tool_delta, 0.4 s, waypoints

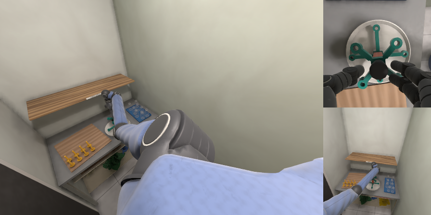R -512 781 859, 0 100 1, 65 1 -76, 52, tips 0 -38 176, 15 37 178, -15 36 178. Base. Head -77 38. Camera 1759, 0 62 78, 100 0 0

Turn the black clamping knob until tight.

R500503500500500500491t500504500i500495500m500495500 E504499
